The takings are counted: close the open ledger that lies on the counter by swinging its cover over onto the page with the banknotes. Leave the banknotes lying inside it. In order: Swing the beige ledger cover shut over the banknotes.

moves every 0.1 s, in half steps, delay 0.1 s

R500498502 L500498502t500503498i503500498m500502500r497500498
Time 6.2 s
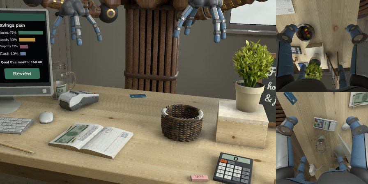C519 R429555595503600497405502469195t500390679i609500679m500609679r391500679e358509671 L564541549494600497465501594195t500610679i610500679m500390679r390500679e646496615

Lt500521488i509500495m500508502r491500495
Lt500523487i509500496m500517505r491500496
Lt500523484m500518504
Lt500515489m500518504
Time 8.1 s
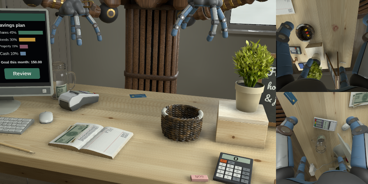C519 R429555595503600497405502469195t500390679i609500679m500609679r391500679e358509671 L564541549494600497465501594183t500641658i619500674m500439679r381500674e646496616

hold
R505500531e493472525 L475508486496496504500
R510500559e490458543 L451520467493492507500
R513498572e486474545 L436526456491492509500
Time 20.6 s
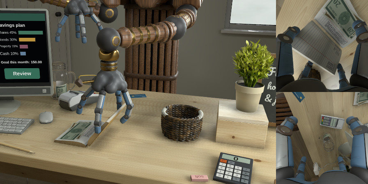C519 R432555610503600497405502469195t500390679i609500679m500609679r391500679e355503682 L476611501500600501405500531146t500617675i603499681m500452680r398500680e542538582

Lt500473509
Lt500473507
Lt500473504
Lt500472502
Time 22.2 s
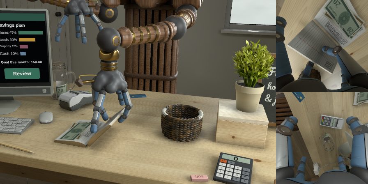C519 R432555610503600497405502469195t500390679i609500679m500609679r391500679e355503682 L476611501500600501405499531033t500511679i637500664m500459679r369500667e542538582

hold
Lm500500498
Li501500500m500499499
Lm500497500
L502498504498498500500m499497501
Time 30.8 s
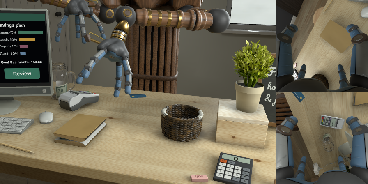C519 R432555610503600497405502469195t500390679i609500679m500609679r391500679e355503682 L469583510472583452414500550195t500610679i610500679m500390679r390500679e587529580

done
